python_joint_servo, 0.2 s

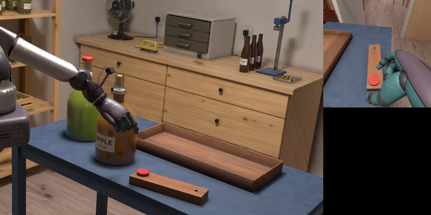R joints -75 83 -67 106 55 22 93, 572 90 993, 56 8 -82, 13 -99 0, 39, tips 15 10 125, 15 84 125, 7 44 74, -10 40 66, -22 39 59. Torso joints 842. Camera -356 -1264 1589, 59 75 -30, 80 -60 8
arm.servo_j([-1.316, 1.450, -1.165, 1.846, 0.959, 0.381, 1.620])
arm.gripper.move(0.039)
arm.move_thumb(0.015, 0.010, 0.125)
arm.move_index(0.015, 0.084, 0.125)
arm.move_middle(0.007, 0.044, 0.074)
arm.move_ring(-0.010, 0.040, 0.066)
arm.move_little(-0.022, 0.039, 0.059)
torso.move(0.842)

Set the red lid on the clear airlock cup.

arm.servo_j([-1.260, 1.605, -1.101, 1.793, 1.013, 0.379, 1.737])
arm.move_thumb(0.015, 0.009, 0.124)
arm.move_middle(0.007, 0.044, 0.073)
arm.move_little(-0.022, 0.039, 0.060)
